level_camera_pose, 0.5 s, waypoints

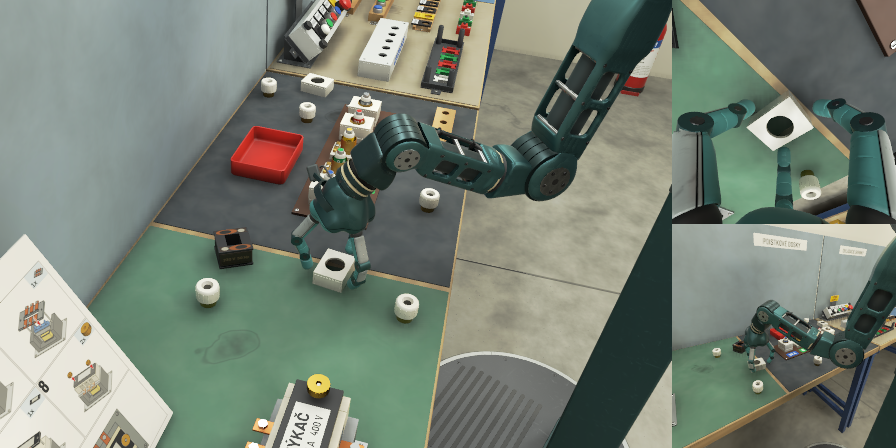R 58 721 801, 0 100 0, 100 0 2, 77, tips 0 -47 152, 41 23 153, -41 23 152. Base. Camera 749, 5 62 78, 100 -8 0
R515680450500600500600500502077t500500500i500500500m500500500 B500500500

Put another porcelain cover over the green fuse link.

R515681450500600500600500502057t500512500i489494500m510494500
